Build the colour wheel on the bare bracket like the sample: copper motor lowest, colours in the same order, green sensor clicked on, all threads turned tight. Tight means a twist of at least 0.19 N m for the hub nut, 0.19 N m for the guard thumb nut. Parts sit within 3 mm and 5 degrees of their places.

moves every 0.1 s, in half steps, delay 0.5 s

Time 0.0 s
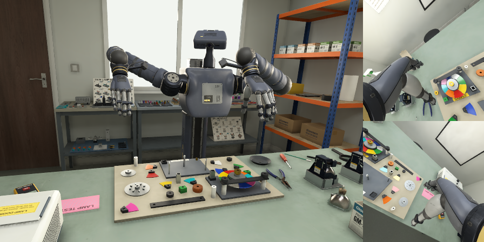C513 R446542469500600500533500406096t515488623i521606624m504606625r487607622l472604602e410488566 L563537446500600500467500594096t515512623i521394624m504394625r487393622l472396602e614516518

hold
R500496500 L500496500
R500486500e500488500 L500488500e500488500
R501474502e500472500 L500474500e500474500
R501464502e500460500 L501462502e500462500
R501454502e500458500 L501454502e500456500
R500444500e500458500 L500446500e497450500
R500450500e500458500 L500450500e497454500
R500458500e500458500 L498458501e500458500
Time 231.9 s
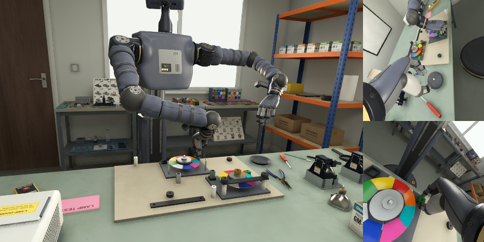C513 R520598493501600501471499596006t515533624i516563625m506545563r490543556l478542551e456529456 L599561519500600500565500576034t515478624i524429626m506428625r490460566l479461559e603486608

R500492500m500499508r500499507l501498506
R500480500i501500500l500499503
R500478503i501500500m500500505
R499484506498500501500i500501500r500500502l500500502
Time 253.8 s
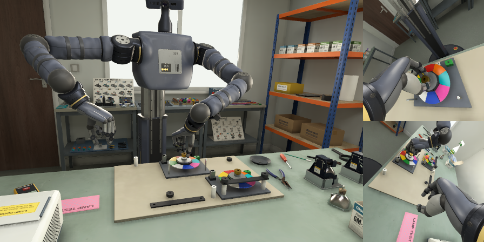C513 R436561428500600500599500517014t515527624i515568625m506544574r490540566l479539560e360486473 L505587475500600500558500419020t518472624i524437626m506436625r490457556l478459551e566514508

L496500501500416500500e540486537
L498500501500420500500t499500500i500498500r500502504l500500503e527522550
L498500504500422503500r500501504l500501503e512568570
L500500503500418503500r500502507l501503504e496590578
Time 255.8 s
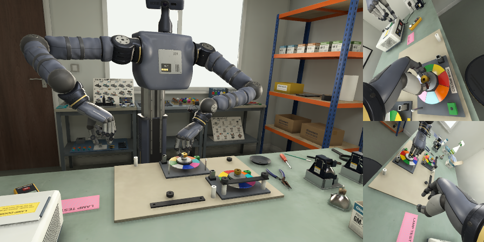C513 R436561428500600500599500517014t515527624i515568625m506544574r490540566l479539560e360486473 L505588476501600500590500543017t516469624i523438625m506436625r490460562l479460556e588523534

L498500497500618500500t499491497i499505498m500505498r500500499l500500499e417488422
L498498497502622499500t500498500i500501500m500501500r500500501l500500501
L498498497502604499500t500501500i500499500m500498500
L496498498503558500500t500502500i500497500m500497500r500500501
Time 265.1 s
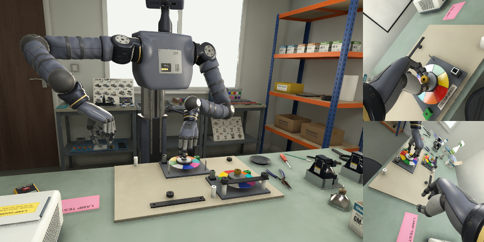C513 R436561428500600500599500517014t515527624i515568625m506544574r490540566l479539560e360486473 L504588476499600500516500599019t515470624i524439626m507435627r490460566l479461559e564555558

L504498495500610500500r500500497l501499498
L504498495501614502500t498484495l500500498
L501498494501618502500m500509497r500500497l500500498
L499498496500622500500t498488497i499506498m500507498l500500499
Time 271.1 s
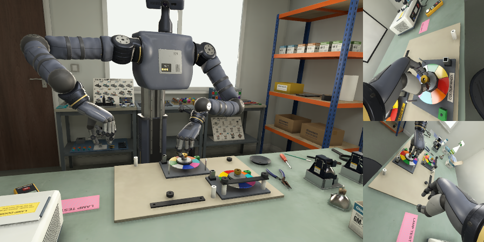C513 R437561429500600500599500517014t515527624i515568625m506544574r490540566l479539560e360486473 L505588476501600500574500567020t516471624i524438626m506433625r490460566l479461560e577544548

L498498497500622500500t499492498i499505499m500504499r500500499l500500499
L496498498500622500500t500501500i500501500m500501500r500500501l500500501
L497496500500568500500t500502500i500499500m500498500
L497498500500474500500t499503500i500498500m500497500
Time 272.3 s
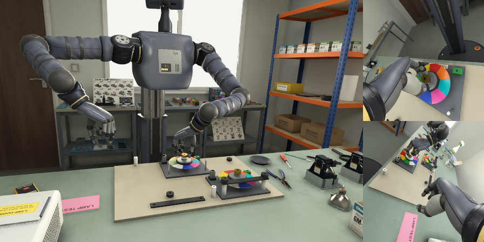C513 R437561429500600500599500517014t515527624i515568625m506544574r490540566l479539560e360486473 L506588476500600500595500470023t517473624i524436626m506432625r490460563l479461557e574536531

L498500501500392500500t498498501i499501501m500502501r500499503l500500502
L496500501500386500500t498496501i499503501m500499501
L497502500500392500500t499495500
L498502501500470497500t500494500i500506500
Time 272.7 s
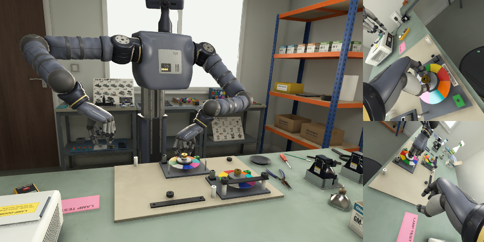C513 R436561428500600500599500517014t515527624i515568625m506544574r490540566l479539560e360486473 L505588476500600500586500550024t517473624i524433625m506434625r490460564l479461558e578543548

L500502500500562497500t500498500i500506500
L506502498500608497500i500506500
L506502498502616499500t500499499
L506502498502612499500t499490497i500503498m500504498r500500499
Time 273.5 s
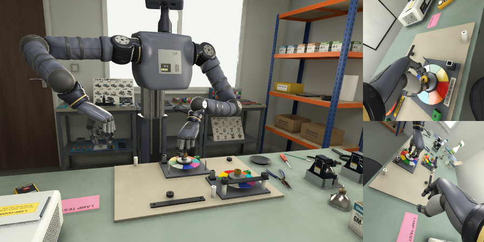C513 R437561429500600500599500517014t515527624i515568625m506544574r490540566l479539560e360487473 L505588476500600500561500580020t516471626i524439626m506432626r490459566l479461559e576546551

L499498496501622502500t499481494m500506498
L498498497501622502500t499490497i499506498m500503499r500500499l500500499
L496498498500622500500t500499500i500501500m500501500r501500502l500501501
L496496498500600500500t500502500i500499500m500499500
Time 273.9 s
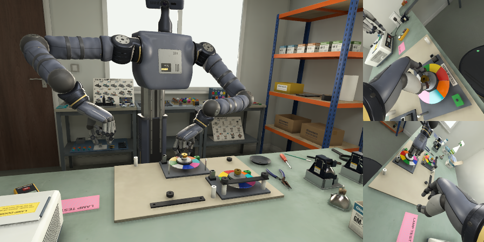C513 R436561429500600500599500517014t515527624i515568625m506544574r490540566l479539560e360486473 L505588476501600500598499522016t517468625i524439626m506435625r491459564l479461558e579537539

L496496498503554500500t499502500i500497500m500497500
Lt498503500i499497500m500496500l500500501
Lt498505499i499495499m500496500
L501500502500502500500t498504499m500499500r499500501l500500502
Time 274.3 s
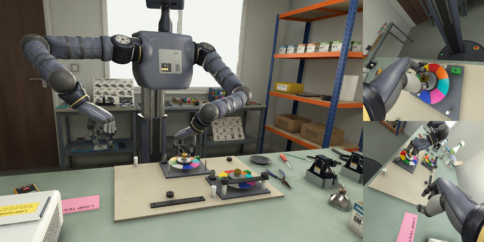C513 R437561428500600500599500517014t515527624i515568625m506544574r490540566l479539560e360486473 L506588476500600499580499440016t517468625i524438626m506435625r490459561l479460555e569530520

Lt498503499i500498499m500501500r499500502
Lt499500500l500500502
Lm501501500
Lr500500501
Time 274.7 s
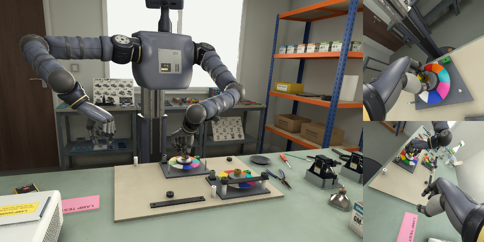C513 R436561428500600500599500517014t515527624i515568625m506544574r490540566l479539560e360486473 L505588475500600500545500411022t518471625i524435626m506433625r491459563l479461556e560527512

hold
hold
L501500502500450500500
L501500502500400500500e565528561
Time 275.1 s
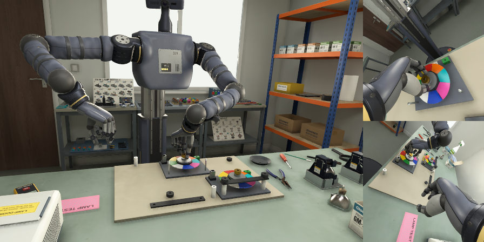C513 R436561428500600500599500517014t515527624i515568625m506544574r490540566l479539560e360486473 L505588475500600500544500410027t516475624i524432625m506432625r490459565l479461559e560527512

L504500502500382500500
L504500502500380500500
L501500502500380500500
L498500501498384501500
L497498502498388501500e519548596
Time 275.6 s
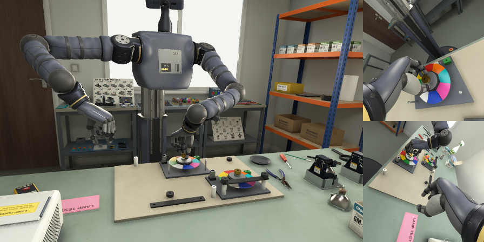C513 R436561428500600500599500517014t515527624i515568625m506544574r490540566l479539560e360486473 L505588475500600500565500424027t516474625i524432625m507432625r490460566l479461559e566530518

L498498504498388501500
L500500503498388501500e471562581
L500500500498386501500t499499500
L497500500500384500500t499495500i500504500m500504500
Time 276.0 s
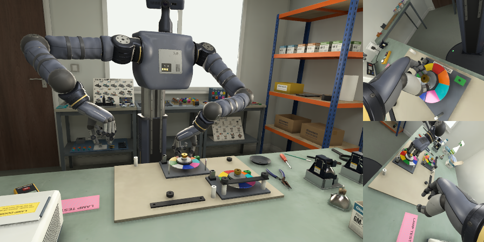C513 R437561429500600500599500517014t515527624i515568625m506544574r490540566l479539560e360486473 L506588475501600500600499502027t516474625i524432625m507432625r490460566l479461559e578536537

L497498500499382498500
L499498498497440500500t500495500i500504500m500505500
L500498500499536498500t500495500i500504500m499500500
L504502499499598498500t500499500i500504501
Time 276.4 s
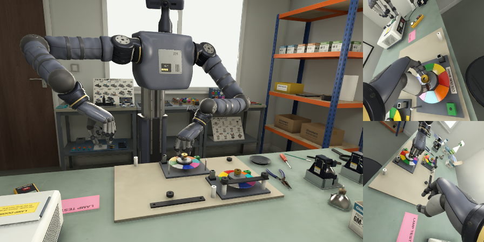C513 R437561429500600500599500517014t515527624i515568625m506544574r490540566l479539560e360486473 L506588476500600501566499575027t516474625i524432625m507432625r490460566l479461559e573549554

L507502500500614500500i500504500
L506500498500614500500t499494498i500501499m500503499
L503498498500612500500t500487496i499505497m500506498r500500498l500500499e540436426
L502498499501610502500t501482494i498508497m500509497r500500497l501500497
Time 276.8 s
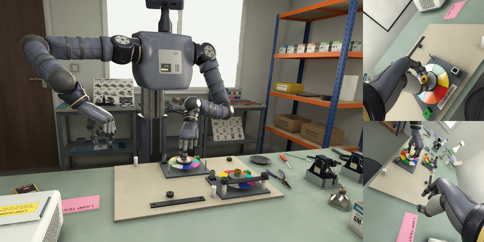C513 R436561428500600500599500517014t515527624i515568625m506544574r490540566l479539560e360486473 L505588476499600500513500599020t515470625i524436625m507434626r490460566l479461559e560558560

L500498500501612502500t501482494i498510497m500509497
L500498500501616502500r500500497l501499497
L499498498501618502500r500500497l501499497
L499498498501620502500t500489497i499506498m500506498r500500499l500500499
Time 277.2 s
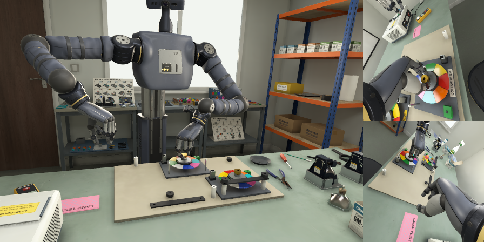C513 R437561428500600500599500517014t515527624i515568625m506544574r490540566l479539560e360486473 L505589476501600500579499562019t515470625i524437626m506434625r490460566l479461559e577544548

L500498500500620500500t500497500i500501500m500501500r500500501l500501501
L500496500500590500500t500501500i500499500m500499500
L500498500500502500500t500502500i500497500m500497500
L500500503500420500500t499503500i500496500m500496500r500500501
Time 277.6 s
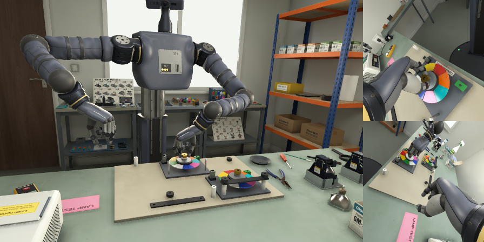C513 R437561428500600500599500517014t515527624i515568625m506544574r490540566l479539560e360486473 L506589475501600500596499472017t516468624i524437625m506435625r490460562l479461556e572533526

L504502505500384500500e571532582
L502500503500380500500t500501499i500499500m500499500
L498500501498382501500t500502500m500501500l500500501
L496500501498384501500r500500502l500500502e537538594
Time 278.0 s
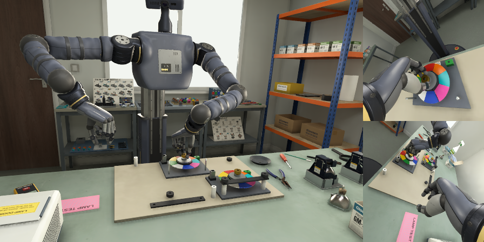C513 R436561428500600500599500517014t515527624i515568625m506544574r490540566l479539560e360486473 L506588475500600500555500417019t517469625i524436625m506435626r490460562l479461556e562528514

L498498501498386501500t499502500e510552597
L498498501498388501500r500500502
L498500501498388501500m501500500l500500501e464560579
L498500501497386500500t500497500i500503500m501503500l500500501
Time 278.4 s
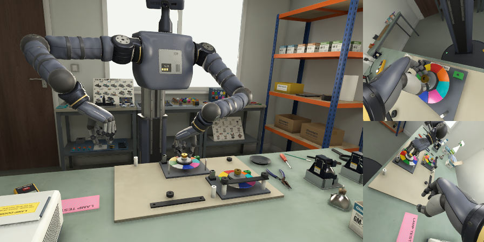C513 R437560429500600500599500517014t515527624i515568625m506544574r490540566l479539560e360486473 L506588476501600500596500474025t516472625i524432625m506431626r490460563l479461556e574534528

L497498500499384498500t500495500i500505500m500505500
L499496498499386498500t500495500i500505500m500506500
L499498498497458500500t500495500i499500500m500500499
L500500500497554500500t500498499i499501499m500502498
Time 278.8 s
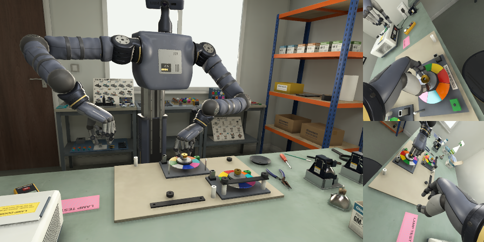C513 R437561428500600500599500517014t515527624i515568625m506544574r490540566l479539560e360486473 L505589476500600501578499563027t515474624i524433625m506432626r490460565l479461558e575547552

L506500501499604498500t500492498i499504499m500506498r500500499l501499499
L507500500500614500500t500486495i499508498m500509497r500500497l501499497
L505498496500614500500t500484495i499509498m500510497
L505498496500610500500t499484495r500500497e534440425
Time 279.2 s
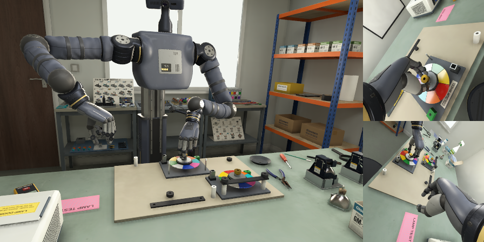C513 R436561428500600500599500517014t515527624i515568625m506544574r490540566l479539560e360486473 L505588476499600501515499599020t515471625i524436626m506435626r490460566l478461559e560558560

L505498496498610501500r500500497l500500498
L504498495500614503500m499509497l500500498
L502498496501616502500r500500497l500499498
L501498494500618500500
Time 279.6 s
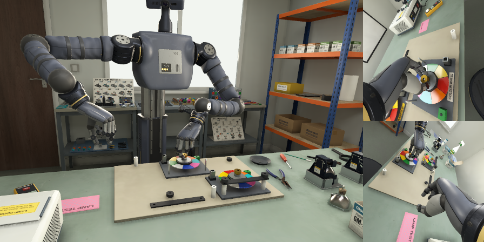C513 R437561428500600500599500517014t515527624i515568625m506544574r490540566l479539560e360486473 L505589476501600500575499567017t517468624i524437625m507435625r490460564l479461557e577544548

L499498496500622500500t499492497i499504498m500505498r500500499l500500499
L499498496500622500500t500499500i500501500m500501500r500500501l500501501
L498498497500598500500t500502500i500499500m501499500
L499498498500552500500t500503500i500497500m500497500
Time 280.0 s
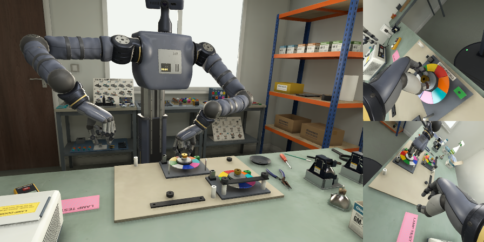C513 R436561429500600500599500517014t515527624i515568625m506544574r490540566l479539560e360486473 L506589476501600500600499500017t517468624i524438625m507436625r490460561l479460555e577537535

L500498500t499503500i500497500m500496500
hold
Li500498500m500499500r500500501
L500500500500478500500t499501500r500500502l500500502
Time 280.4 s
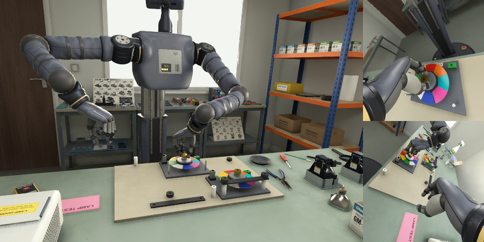C513 R436561428500600500599500517014t515527624i515568625m506544574r490540566l479539560e360486473 L506589475500600500556500417019t518470624i524437625m506435626r491460560l479460554e561528513

L498500501500432500500t498501500
L500502503500394500500r500500502e566530568
L502502503500382500500r500500502l500500502
L502500503500380500500t499501500
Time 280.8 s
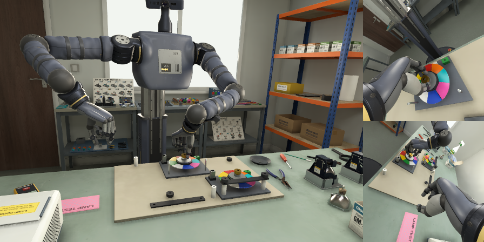C513 R437561428500600500599500517014t515527624i515568625m506544574r490540566l479539560e360486473 L506588475500600500545500410025t517472624i524434626m506431626r491460561l478461555e560528512

L498500501498382501500r500500502
L496498501498386501500l501500502e529542596
L497498502498388501500r499500502e501554596
L498500501498390501500
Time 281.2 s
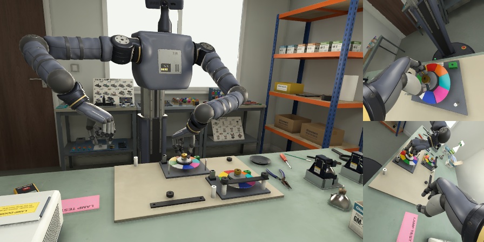C513 R436561428500600500599500517014t515527624i515568625m506544574r490540566l479539560e360486473 L506589475501600500585499448026t516473624i524433625m506431626r491460563l478461557e571533525

L498500501498388501500e458562578
L498500501498386501500t500496500i500504500m500505500
L497500500499384498500t500495500i500505500m500506500
L497498500499396498500t500495500i500505500m500506500
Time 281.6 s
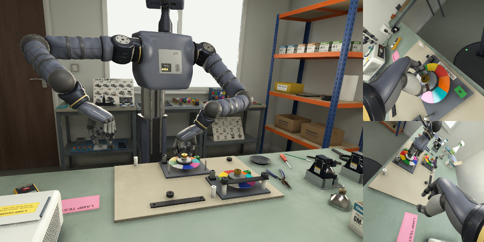C513 R437561428500600500599500517014t515527624i515568625m506544574r490540566l479539560e360486473 L506588476501600500598499521027t515474624i524433625m506431626r491460565l478461558e577539540

L500500500499478498500t500496500i499500500m500501499
L500500500499568498500t501494498i499503499m500504498r500500499l500500499
L504502499499610498500t501489496i499506498m500507496r500500497l500500497
L506502498500616500500t500483494i499509497m499510496
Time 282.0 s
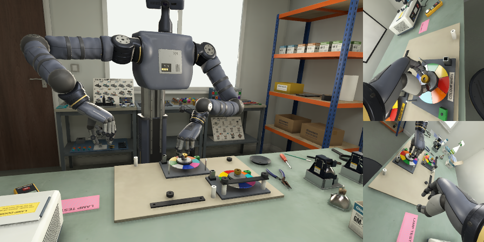C513 R437561429500600500599500517014t515527624i515568625m506544574r490540566l479539560e360486473 L505589476499600501550500586026t515474624i524433625m506432626r490460566l479461560e569552557

L504500499500612500500r500500497l501500497
L503498498500610500500r500500497l501499497e530444423
L505498496500614500500t498485496i499506498m500509497
L504498495501620502500r500500497l500499498
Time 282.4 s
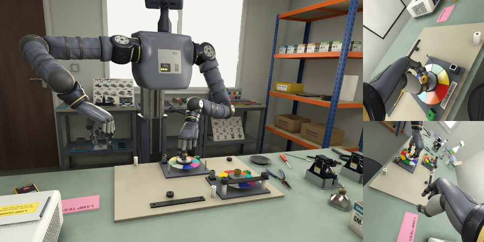C513 R436561429500600500599500517014t515527624i515568625m506544574r490540566l479539560e360486473 L505588476500600500544500590019t516470624i524437625m506435626r490460566l479461559e570552556

L502498496501622502500
L499498496500622500500t497487496l500500498
L499498496500622500500t499494498i499503499m500504498l500500499
L498498497501618502500t500501500i500499500m500500499r500500501l500500501
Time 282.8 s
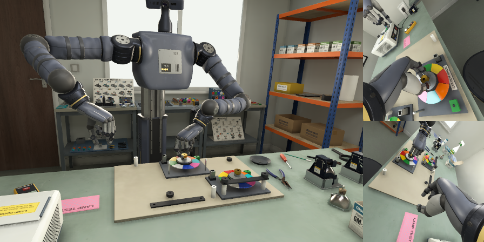C513 R436561429500600500599500517014t515527624i515568625m506544574r490540566l479539560e360487473 L505589476501600500596499528017t517469624i524438625m505436625r490460562l479460555e577539540

L499498498501550502500t500502500i500498500m500498500
L499498498500456500500t500503500i500497500m500497500
L501500502500400500500
L504500505500382500500
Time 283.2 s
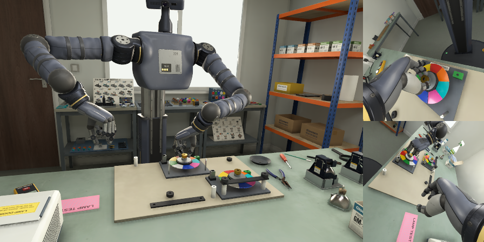C513 R437561428500600500599500517014t515527624i515568625m506544574r490540566l479539560e360486473 L506589476501600500588499452017t517468624i524438625m506436626r490460559l478460554e570533524

L501500504500382500500e561530592
L497500502498384501500t499500500r500500501l501500501
L497500500498386501500
L498500501500390500500t499501500r500500501
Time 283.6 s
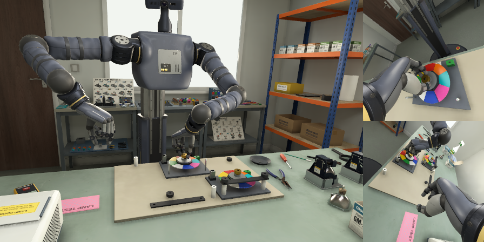C513 R436561428500600500599500517014t515527624i515568625m506544574r490540566l479539560e360486473 L505588475500600500576499435023t518472624i524434625m506433625r490460560l478460555e568533522

L498500501500392500500t499501500i500499500r500500502l500501502e482550576
L497500502498392501500t499501500l500501502
L497500502498390501500t498496500i499499500m501505500r500500504l500501504
L497500500499386498500
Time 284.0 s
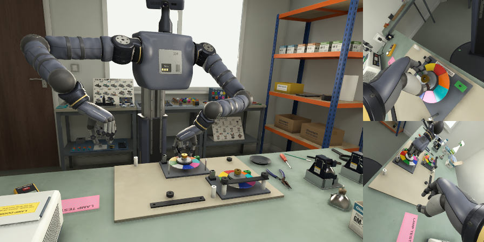C513 R437561429500600500599500517014t515527624i515568625m506544574r490540566l479539560e360486473 L506589476501600500600499507024t518472624i524434625m506432625r490460561l478460555e577538537

L497502500500410497500i500499500m501505500
L498502501500498497500t500501500m500501499
L500502500500580497500t501494498i500502499m500503498r500499499l501500499
L503502500500612500500t502487496i499506499m499507497r500500497l501500497
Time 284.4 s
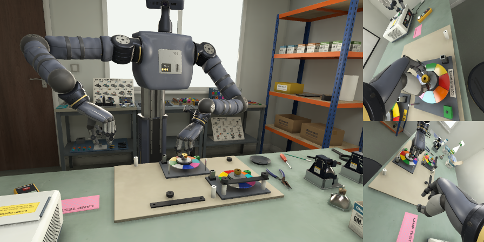C513 R437561429500600500599500517014t515527624i515568625m506544574r490540566l479539560e360486473 L505588476499600500555500583025t516473624i524433625m506432625r490460563l478461557e570552556

L503500500501614502500t501483495i499507499m499509497
L502500499501612502500t499485496r500500497
L500500497500610500500t498487496i499505499m500509497r500500497l501500497e520444420
L500498497500612500500
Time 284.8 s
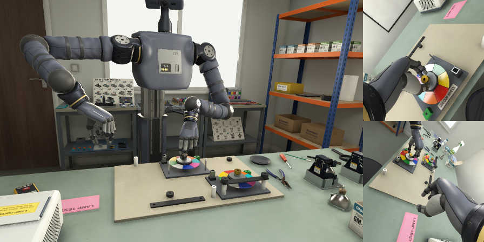C513 R436561429500600500599500517014t515527624i515568625m506544574r490540566l479539560e360486473 L505588476501600500529500596023t515471624i524432625m506435626r490460566l478461560e567554557

L500498497501616502500t497487496r500500497
L500500497503618500500r500500497l500500498
L499498498502620499500t497489497i500504499m500508497
L499498498500622500500t499495499i500502500m500503499r500499500l500500499
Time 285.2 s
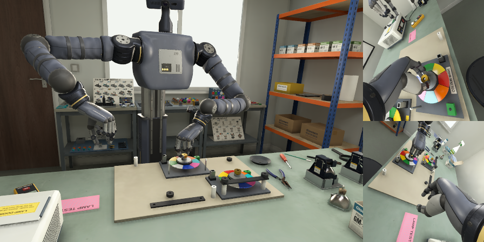C513 R437561429500600500599500517014t515527624i515568625m506544574r490540566l479539560e360486473 L506589476500600500590500543017t518468624i523436625m505436625r490460563l479461557e579539542

L499498498500620500500t500501500i500499500m500499500r500500502l500500501
L500498500502582499500t500502500i500498500m500498500
L500498500503534498500t500502500i500498500m500498500
L501498502502508499500
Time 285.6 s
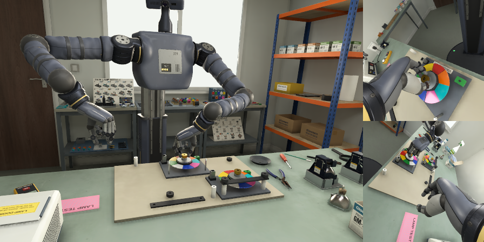C513 R437561428500600500599500517014t515527624i515568625m506544574r490540566l479539560e360486473 L506589476500600499592500461017t517468624i523436625m506436625r490460559l479461554e571532523

hold
L498500501500498500500
L498502501500460500500i500501500
L498502501500412500500t500501500m500499500l501500501
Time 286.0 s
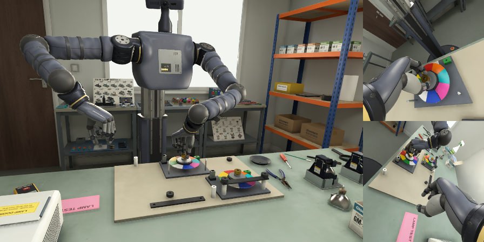C513 R436561428500600500599500517014t515527624i515568625m506544574r490540566l479539560e360486473 L506589475500600499548499412020t518470624i523434625m506434625r491460560l479461554e561527513

L502500503500386500500e572530576
L502498503500382500500
L501498502500382503500
L498500501500384503500
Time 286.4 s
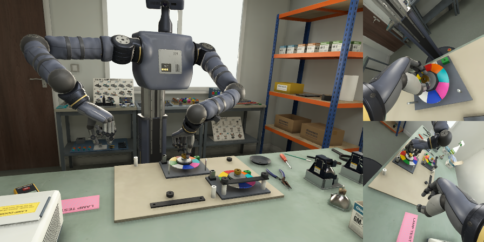C513 R437561428500600500599500517014t515527624i515568625m506544574r490540566l479539560e360486473 L506588475500600500545500411022t518470624i523434625m506433626r491460561l479461554e560527512

L497500502498388501500e520546595
L498500501500390500500e493558592
L498500501500388500500
L498500501500388500500r500500501
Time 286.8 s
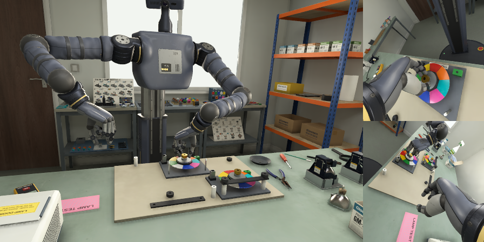C513 R437561429500600500599500517014t515527624i515568625m506544574r490540566l479539560e360486473 L506588476501600500597499476023t518471624i523434625m506432626r491460561l479461555e576535531

L498500501499386498500t497496500i500504500m501505499r499499505l500500504
L497500500499382498500
L499500498499402498500i500499500m500505500
L500500500499448498500t500498500i500501500m500501500
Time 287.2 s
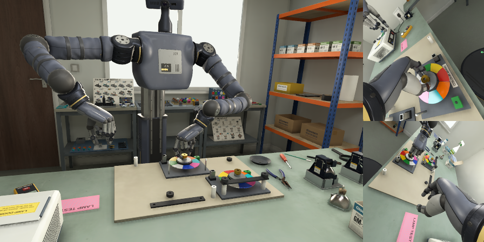C513 R437561428500600500599500517014t515527624i515568625m506544574r490540566l479539560e360486473 L506589476500600501582500557023t518472624i523434625m506432626r491460561l479461555e576546550

L501500502500484497500t502491497i499503499m499504498r500500499l500500499
L501502502502498499500t503484495i499508498m500508496r500500497l500500497
hold
L500500500i499508498m500508497r500500497
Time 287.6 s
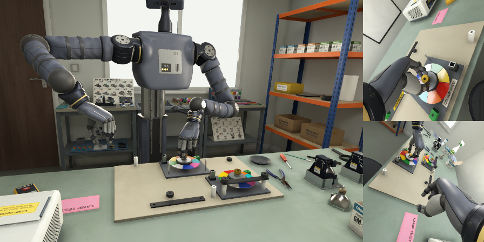C513 R437561428500600500599500517014t515527624i515568625m506544574r490540566l479539560e360486473 L505588476499600500522500598020t515471624i524436625m507435625r490460565l479461558e562557559

Lt501485495m499509497r500500497l501499498
L500500500500514500500l501499498
L500500500500540500500t502484495r500500497l501499498
L503500500500560500500r500499497l500500498
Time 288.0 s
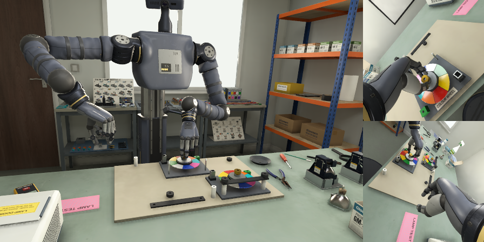C513 R437561428500600500599500517014t515527624i515568625m506544574r490540566l479539560e360486473 L505588476500600500499500600018t516469624i524437625m506435625r490460564l479461558e555560561

L503500500500568500500t501483495l500500498
L502500499500568500500i499508497r500499497l500500498
L500500500500496500500
hold
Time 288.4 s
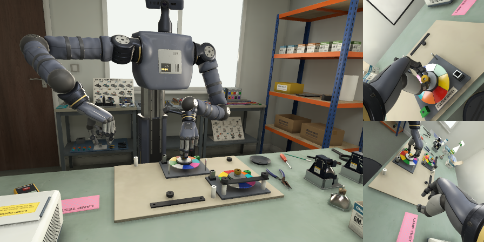C513 R436561428500600500599500517014t515527624i515568625m506544574r490540566l479539560e360486473 L505588476500600500507500600017t516468624i524438625m506436625r490460561l479460555e559558560

Lt499483494r500499499l500499499
L500500500500500500500
hold
hold
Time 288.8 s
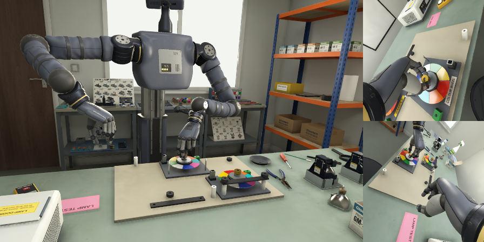C513 R437561428500600500599500517014t515527624i515568625m506544574r490540566l479539560e360486473 L505588476501600500548500588016t518468624i524438625m506436625r490459558l478460553e569552556

L502500499500514500500
L502500499500536500500
L502502499501548502500
L502502499501550502500
